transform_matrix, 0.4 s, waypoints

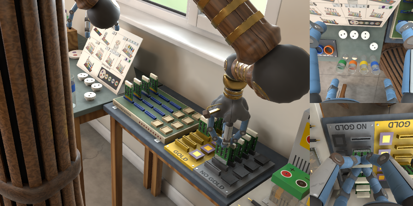R 404 -418 97, -1 -1 -100, 91 41 -1, 9, tips 0 -14 178, 13 -3 176, -2 14 177, -14 3 177. L 597 346 297, 3 2 -100, 49 -87 0, 195, tips 0 110 179, 110 0 179, 0 -110 179, -110 0 179. Base. Camera -545 -709 791, 74 45 -50, 55 -84 5
right matrix: -0.406 0.914 -0.007 0.404 0.914 0.406 -0.009 -0.418 -0.005 -0.010 -1.000 0.097; gripper: 0.009; thumb: 0.000 -0.014 0.178; index: 0.013 -0.003 0.176; middle: -0.002 0.014 0.177; ring: -0.014 0.003 0.177
left matrix: 0.873 0.487 0.030 0.597 0.486 -0.874 0.017 0.346 0.035 0.000 -0.999 0.297; gripper: 0.195; thumb: 0.000 0.110 0.179; index: 0.110 0.000 0.179; middle: 0.000 -0.110 0.179; ring: -0.110 0.000 0.179
base: 0.000 0.000 0.000

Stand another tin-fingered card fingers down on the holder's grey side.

right matrix: -0.406 0.914 -0.008 0.403 0.914 0.406 -0.011 -0.419 -0.007 -0.012 -1.000 0.080; gripper: 0.000; thumb: -0.002 0.011 0.159; index: -0.016 0.018 0.153; middle: 0.006 -0.021 0.150; ring: 0.023 -0.017 0.146
left matrix: 0.873 0.487 0.031 0.597 0.487 -0.873 0.015 0.346 0.034 0.002 -0.999 0.297
